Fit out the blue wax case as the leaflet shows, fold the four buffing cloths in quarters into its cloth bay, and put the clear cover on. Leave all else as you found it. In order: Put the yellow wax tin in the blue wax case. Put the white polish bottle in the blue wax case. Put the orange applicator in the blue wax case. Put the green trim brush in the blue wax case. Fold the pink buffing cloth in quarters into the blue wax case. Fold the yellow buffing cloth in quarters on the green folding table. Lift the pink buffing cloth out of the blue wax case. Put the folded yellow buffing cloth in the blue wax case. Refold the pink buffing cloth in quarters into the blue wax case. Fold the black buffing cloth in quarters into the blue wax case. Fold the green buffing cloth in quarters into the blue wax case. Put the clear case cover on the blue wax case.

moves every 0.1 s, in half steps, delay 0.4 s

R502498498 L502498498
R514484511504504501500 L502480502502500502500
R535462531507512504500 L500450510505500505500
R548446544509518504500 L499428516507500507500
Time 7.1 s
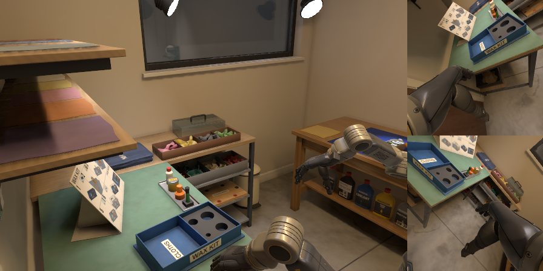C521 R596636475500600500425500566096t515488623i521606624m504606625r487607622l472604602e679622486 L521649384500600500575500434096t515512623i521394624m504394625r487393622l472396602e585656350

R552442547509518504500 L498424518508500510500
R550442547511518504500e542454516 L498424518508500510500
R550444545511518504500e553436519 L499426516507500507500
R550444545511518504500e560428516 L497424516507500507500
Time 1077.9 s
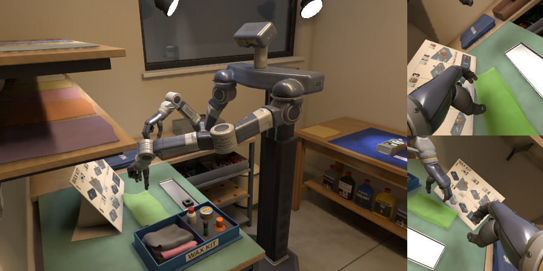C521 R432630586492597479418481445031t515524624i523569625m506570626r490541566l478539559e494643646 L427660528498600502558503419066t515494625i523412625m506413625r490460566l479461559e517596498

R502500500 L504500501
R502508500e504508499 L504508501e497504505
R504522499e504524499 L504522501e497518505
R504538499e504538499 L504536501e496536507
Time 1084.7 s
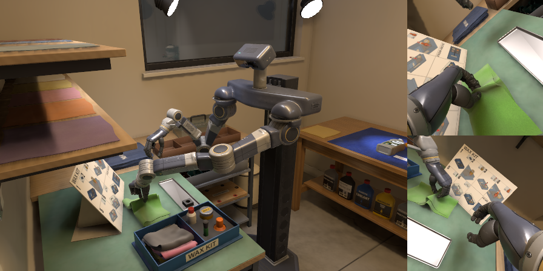C521 R432653586492597479418481445031t515524624i523569625m506570626r490541566l478539559e495666646 L427681528498600502557503418001t516462623i524446625m507447624r490457556l478458551e517617498

L506470499
L506470499
L504468499
L505466497
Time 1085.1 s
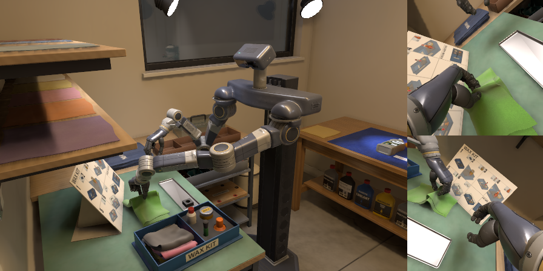C521 R432652586492597479418481445031t515524624i523569625m506570626r490541566l478539559e495666646 L428674527497600502557503418001t516462623i524446625m507447624r490457556l478458551e517614496

L507466497
L507466497
L507466497
L507468497
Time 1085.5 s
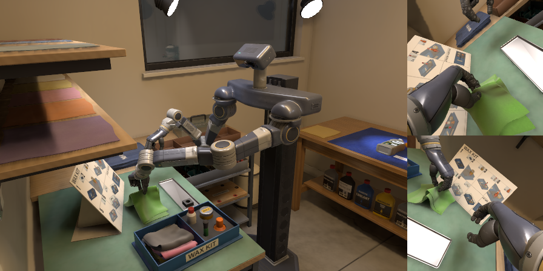C521 R432653586492597479418481445031t515524624i523569625m506570626r490541566l478539559e495666646 L428668527497600502557503418001t516462623i524446625m507447624r490457556l478458551e518611494

L507468495e501482496
L507468497e498476498
L507468497e500478498
L507466495e500484498
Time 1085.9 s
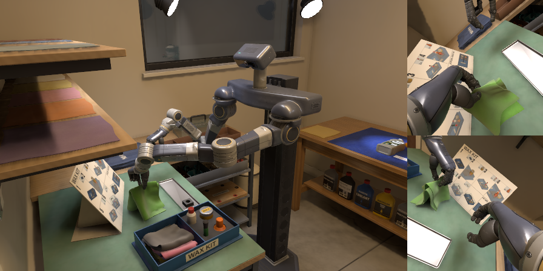C521 R432653586492597479418481445031t515524624i523569625m506570626r490541566l478539559e495666646 L429662527498600502557503418001t516462623i524446625m507447624r490457556l478458551e519607492

L505466495
L505468495
L507472497
L507476497
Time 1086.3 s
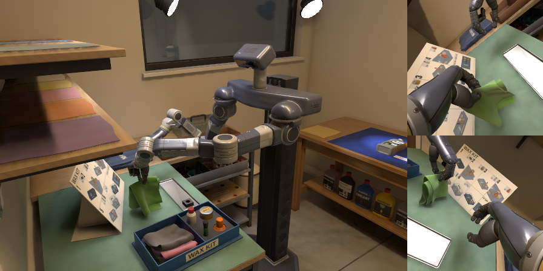C521 R432653586492597479418481446031t515524624i523569625m506570626r490541566l478539559e494666646 L429655526498600502557503418001t516462623i524446625m507447624r490457556l478458551e519603491

L504482499
L504490499
hold
hold
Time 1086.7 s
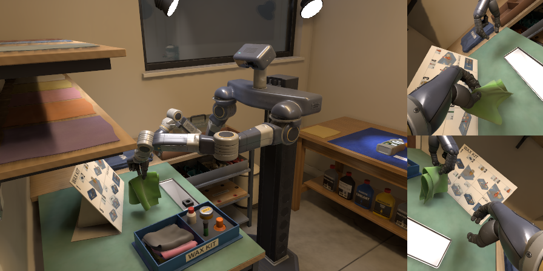C521 R432653586492597479418481445031t515524624i523569625m506570626r490541566l478539559e495666646 L430649525497600502557503418001t516462623i524446625m507447624r490457556l478458551e520600490

hold
hold
hold
hold
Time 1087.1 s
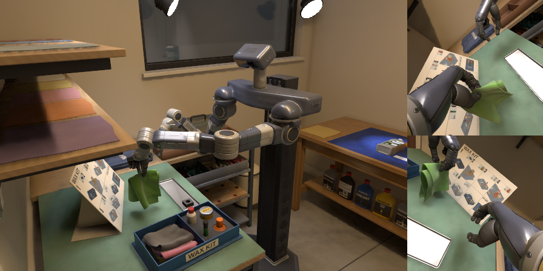C521 R432653586492597479418481445031t515524624i523569625m506570626r490541566l478539559e495666646 L430647525498600502557503418001t516462623i524446625m507447624r490457556l478458551e520599490

hold
hold
hold
hold
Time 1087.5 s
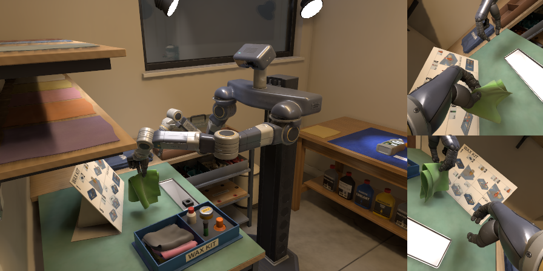C521 R432653586492597479418481445031t515524624i523569625m506570626r490541566l478539559e495666646 L430647525498600502557503418001t516462623i524446625m507447624r490457556l478458551e520599490

hold
L504500493500502502500
L501502484498502502500
L500502478497504504500
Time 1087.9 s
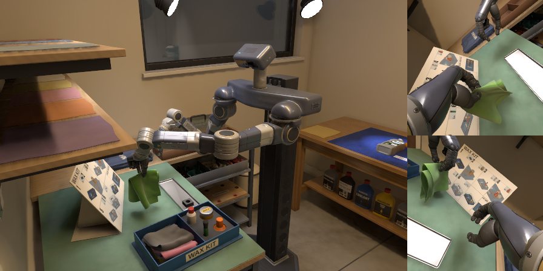C521 R432653586492597479418481445031t515524624i523569625m506570626r490541566l478539559e495666646 L430647525498600502557503418001t516462623i524446625m507447624r490457556l478458551e520599490

L501502476497506504500
L502504470497506504500
L502504470497504504500
L502504470497504505500m498510495
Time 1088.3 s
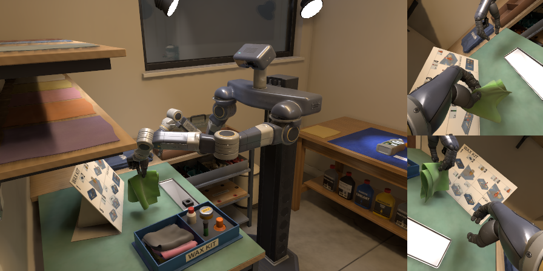C521 R432653586492597479418481445031t515524624i523569625m506570626r490541566l478539559e495666646 L430647523497600501556503417001t516462623i524446625m507447624r490457556l478458551e520600490

L501502472497506505500
L500502471497506504500
L500502471497506504500
L501504472497506505500
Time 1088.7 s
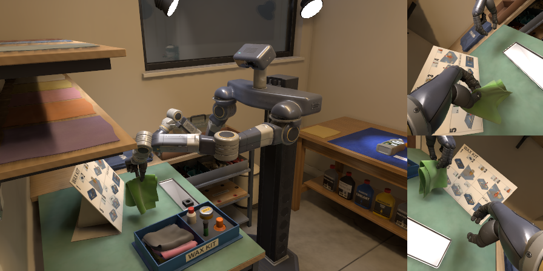C521 R432653586492597479418481445031t515524624i523569625m506570626r490541566l478539559e495666646 L429649516493600499552503415001t516462623i524446625m507447624r490457556l478458551e520601490

L505504473497504504500
L508504471497504504500
L510504471
L514504470500504502500
